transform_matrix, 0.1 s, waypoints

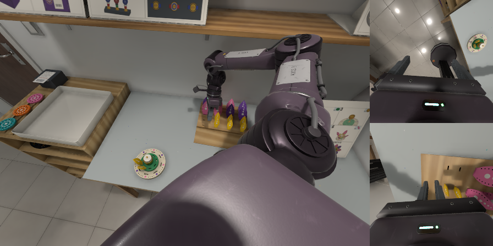R 348 -481 124, -22 30 -93, 62 -69 -37, 16. L 428 277 422, 0 0 -100, 0 -100 0, 110. Base. Head -45 54. Camera 107 -54 717, 42 -42 -81, -71 -71 0
right matrix: 0.751 0.622 -0.220 0.348 0.659 -0.689 0.303 -0.481 0.037 -0.372 -0.927 0.124; gripper: 0.016
left matrix: 1.000 0.000 -0.002 0.428 0.000 -1.000 0.000 0.277 -0.002 0.000 -1.000 0.422; gripper: 0.110
base: 0.000 0.000 0.000
head: -0.786 0.934

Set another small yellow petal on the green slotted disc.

right matrix: 0.822 0.524 -0.223 0.343 0.569 -0.754 0.329 -0.525 0.004 -0.397 -0.918 0.118
left matrix: 1.000 0.000 -0.001 0.428 0.000 -1.000 0.000 0.277 -0.001 0.000 -1.000 0.422
head: -0.773 0.934
